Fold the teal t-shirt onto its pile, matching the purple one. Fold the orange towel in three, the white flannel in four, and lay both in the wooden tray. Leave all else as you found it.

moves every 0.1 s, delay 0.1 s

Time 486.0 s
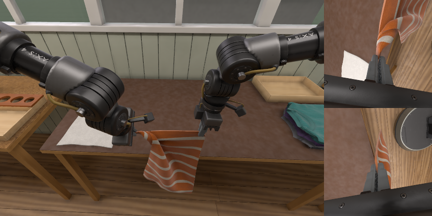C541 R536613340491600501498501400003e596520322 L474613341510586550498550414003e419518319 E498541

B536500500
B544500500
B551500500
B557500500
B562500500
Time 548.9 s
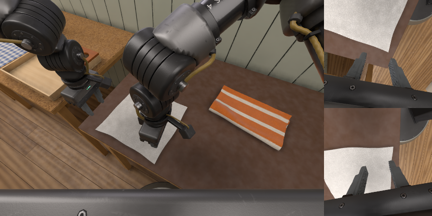C556 R497616296500600501465501406048e543515322 L442616325500600500459500409049e390516311 E500556

R493523490499504500500 L497523492500505500500e501515507
R495527493 L497527494e501518508
R497530495500501501500 L497529495
R499526497 L498526496e496525507
R500518498 L498519497e494525505
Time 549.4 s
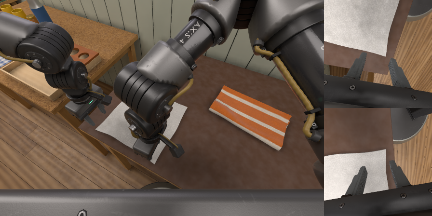C556 R493630291500600500458500409049e533528323 L440629320500600500452500412049e389527315 E500556

R500509499 L499510498e494517502
R500503499
hold
hold
hold
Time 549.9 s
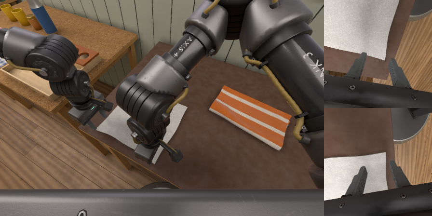C556 R493633291500600500458500409049e532530324 L440633320500600500452500412049e388532316 E500556

R500507501 L500507500
R499515501 L501514500
R499519501e496521503 L501519500
R499518501e500526505 L501519500
R499518501e501526505 L501518500
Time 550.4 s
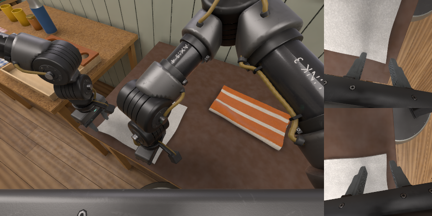C556 R493639291500600500458500409049e531538325 L440639320500600500452500412049e389537317 E500556

R499517501e500526503 L501517500
R499510501e502517503 L501510500
R500504500500500500497 L500504499500500500497
hold
hold
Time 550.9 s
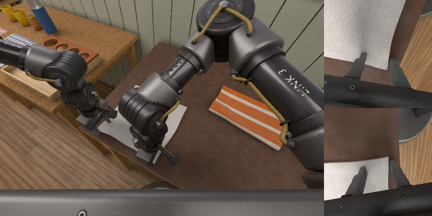C556 R492644292500600501458500409049e532545327 L440644320500600501452501412046e389541319 E500556

L500503500
hold
hold
R500503500499500500496 L500503500499500500497
R500503500499500500490 L500503501499500500490
R500503501 L500503501
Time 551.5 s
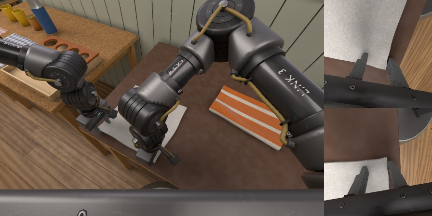C556 R492644292500600501458501409037e531545327 L440644320500600501452501412037e389541319 E500556

R501503501499500500495 L500503501499500500496
hold
R501503501499500500495 L500503501499500500494
hold
R501503501499500501494 L500503501500500501495
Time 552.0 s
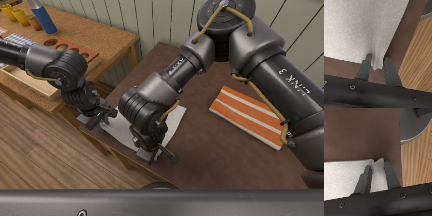C556 R493644292501600501458501409027e532545327 L441644321501600500452501412026e390541319 E500556

hold
R501503501499500500495 L500503501499500500494
L501503502499500500500
R501503501500500500494 L500503501499500500493
L501503502
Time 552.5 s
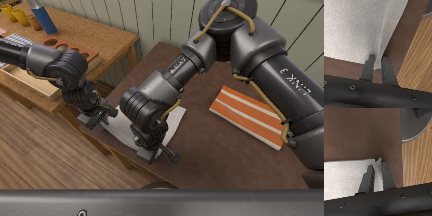C556 R493644293500600501458501409012e533545327 L441644321500600500452500412012e390541319 E500556

R501503501499500500495 L500503501500500500495
R501503502 L500503501
R501503501499500500495 L500503501500500500495
R501503502500500500495 L500503502500500500495
L500504502
